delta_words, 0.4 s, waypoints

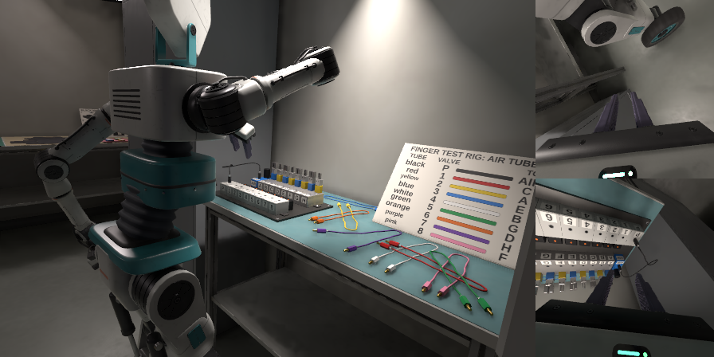R -87 162 1198, 11 67 73, -80 -38 47, 50. L -519 694 1152, 48 85 21, -80 52 -29, 30. Base. Camera 1207, 1 21 98, 100 -5 0

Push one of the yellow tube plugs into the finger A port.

R right 48 up 8 near 17 tipaway 3 cw 18 tipleft 18 B500500500
